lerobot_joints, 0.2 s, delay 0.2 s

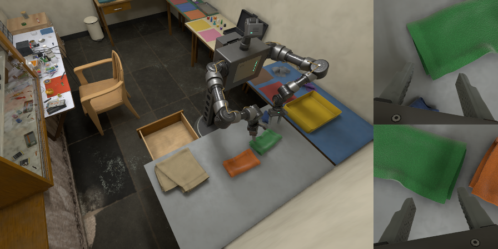R joints 87 28 -103 117 -63 -27 -45, 505 -120 874, 32 22 -92, 61 -79 2, 60. L joints 101 12 -126 120 -53 -29 -14, 484 94 873, 37 -13 -92, -43 -90 -5, 60. Torso joints 735. Base. Camera 844 -920 2038, -49 29 -83, 50 87 1
{"right_j1.pos": 86.6, "right_j2.pos": 28.4, "right_j3.pos": -103.3, "right_j4.pos": 116.6, "right_j5.pos": -62.5, "right_j6.pos": -27.2, "right_j7.pos": -44.9, "right_grip.pos": 55, "left_j1.pos": 101.3, "left_j2.pos": 11.8, "left_j3.pos": -125.8, "left_j4.pos": 120.3, "left_j5.pos": -52.8, "left_j6.pos": -29.2, "left_j7.pos": -14.0, "left_grip.pos": 55, "t1.pos": 735.2, "forward.pos": 0.0, "left.pos": 0.0, "turn_left.pos": 0.0}

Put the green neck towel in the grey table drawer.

{"right_j1.pos": 88.5, "right_j2.pos": 26.3, "right_j3.pos": -103.7, "right_j4.pos": 108.3, "right_j5.pos": -62.8, "right_j6.pos": -16.0, "right_j7.pos": -65.2, "right_grip.pos": 55, "left_j1.pos": 102.5, "left_j2.pos": 13.8, "left_j3.pos": -126.3, "left_j4.pos": 113.5, "left_j5.pos": -48.2, "left_j6.pos": -17.1, "left_j7.pos": -38.6, "left_grip.pos": 55, "t1.pos": 735.2, "forward.pos": -0.2, "left.pos": 0.0, "turn_left.pos": 0.0}
